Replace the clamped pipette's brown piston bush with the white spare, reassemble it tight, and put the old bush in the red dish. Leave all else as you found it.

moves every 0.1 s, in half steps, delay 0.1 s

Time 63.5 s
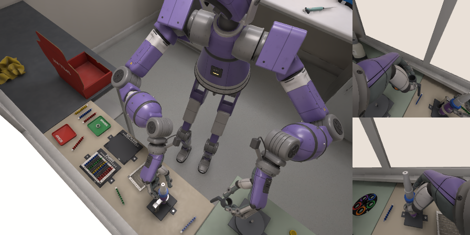C557 R500692298540578451422500437026t515519624i515575626m507543573r490540565e458667402 L549664284435575492489500599021t515471624i521435625m504435625r488440622e639660344

R509502502500594500500e598514432
R510500501500596503500e608500422
R511502499501596501500m500500501e620490422
R513502501501588501500t500505500i500494500e611472425
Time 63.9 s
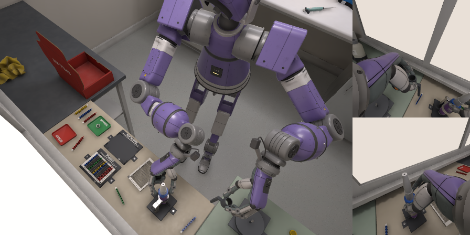C557 R500692298501577436400501500026t515519624i515575626m507543574r490540566e478672389 L549665284435575493489500599021t515471624i521435625m504435625r488440622e639660344

R510498498501572501500e609476446
R506498500501550501500t500505500i500494500e605498475
R506504502503528500500t500501500i500498500
R502504504503502500500t501506499i501492498m500500499
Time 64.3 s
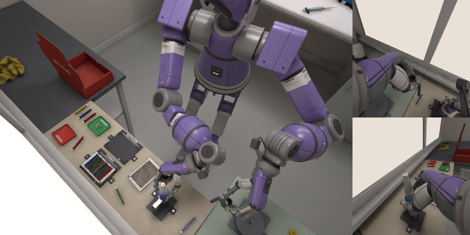C557 R500691298472577443410501544019t515523625i515571626m507543574r490540566e501669378 L549664284435575492489500599021t515471624i521435625m504435625r488440622e639660344

R496502502502476501500t501512497i502486496m500500497r500500497e457510513
R493502502500452500500t501515496i502483495e412510524
R493500502500434500500t500515496m500500497r500500497
R493500502501424499500t500516496m500500497r500500497e390512555
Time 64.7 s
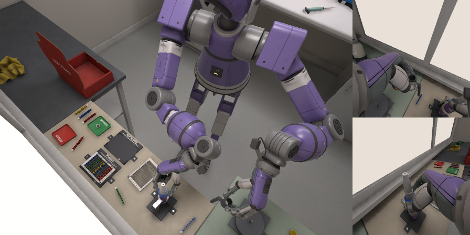C557 R500692298489577438402500518017t516524624i515569625m507543571r490540563e489672383 L549664284435575492489500599021t515471624i521435625m504435625r488440622e639660344

R493500502503418500500m500500497
R492500501500418500500m500500497r500500497
R493500499500416500500
R491500498500416500500m500500497r500501497
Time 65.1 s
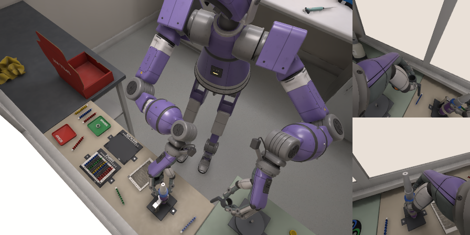C557 R500692298521578441406500466017t516524624i515569625m507543568r490540560e473672393 L549664284435575493489500599021t515471624i521435625m504435625r488440622e639660344

R493500496501418499500
R494500495501420499500t499514497m500500497r500501498
R494502495501420499500e444440512
R497502495500424497500e456434496
